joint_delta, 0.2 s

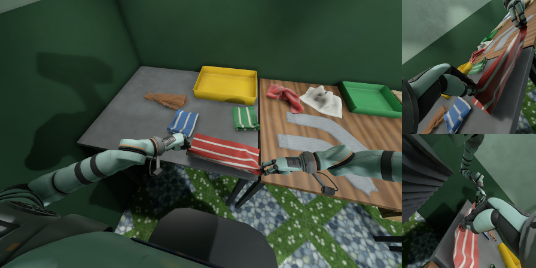R joints 81 70 -113 110 -3 41 37, 353 -136 887, -6 47 -88, -12 87 47, 0, tips 10 36 104, 17 33 102, 2 42 107. L joints 6 56 -28 137 37 -48 44, 380 155 901, 29 -29 -91, -78 49 -40, 0, tips 14 -37 105, 19 -46 107, 3 -36 102. Torso joints 265. Base. Head 14 49. Camera 120 19 1382, 56 16 -81, 25 -97 -3

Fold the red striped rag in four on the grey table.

R497506498515499491499500t507531481i497484489m503484491 L504507498501509499499500t504466479i497528485m501506496 B500500500 E499500
